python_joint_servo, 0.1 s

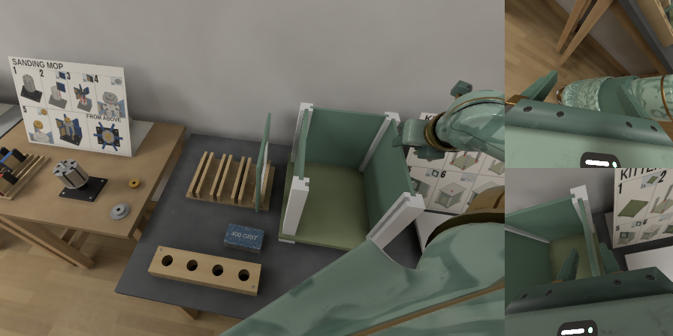R joints 120 129 -126 133 64 -83 -102, 266 -559 1100, 45 -38 -81, -65 -76 0, 40. L joints -45 35 -2 77 -57 49 -119, 109 351 786, 54 -57 -62, -41 -82 40, 110. Torso joints 483. Base. Head -30 51. Camera 92 -38 1515, 55 -31 -78, -50 -87 0
right.servo_j([2.097, 2.248, -2.193, 2.327, 1.118, -1.451, -1.776])
right.gripper.move(0.040)
left.servo_j([-0.779, 0.620, -0.027, 1.345, -0.989, 0.859, -2.077])
left.gripper.move(0.110)
torso.move(0.483)
base.move(0.000, 0.000, 0.000)
head.move(-0.522, 0.889)

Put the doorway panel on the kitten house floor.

right.servo_j([2.098, 2.245, -2.195, 2.329, 1.117, -1.454, -1.770])
left.servo_j([-0.777, 0.620, -0.027, 1.341, -0.989, 0.861, -2.078])
base.move(0.001, 0.001, -0.007)
